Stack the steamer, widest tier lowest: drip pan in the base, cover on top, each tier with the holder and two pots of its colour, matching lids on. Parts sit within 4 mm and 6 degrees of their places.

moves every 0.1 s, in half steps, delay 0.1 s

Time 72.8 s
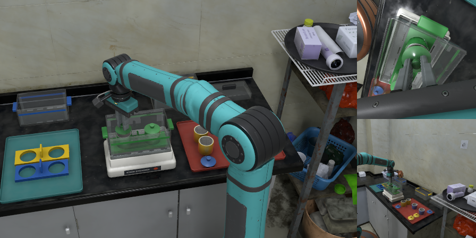C540 R462748535500600499423500564016

R501518498
hold
hold
R501500498
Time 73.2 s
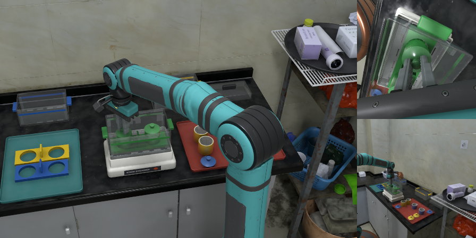C540 R462751535500600500423500564016

hold
hold
R501500498502500501511
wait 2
R502498497
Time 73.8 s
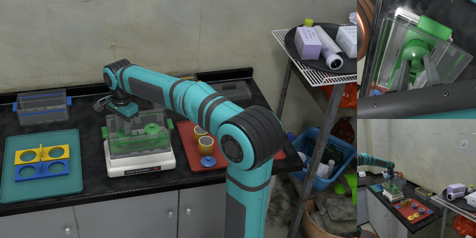C540 R462752535500600500423500564027

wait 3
R501480498
R503460502
R514434518500504500500
R528418539500510500540
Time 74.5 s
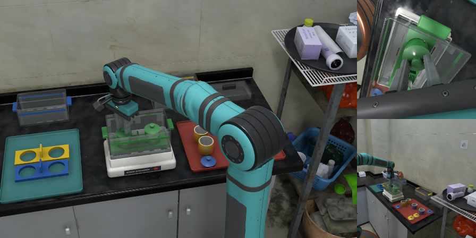C540 R462749535500600500423500564027

R546426568500518500540
R559444591500524500540
R568470608500526500540
R572486613500528500524
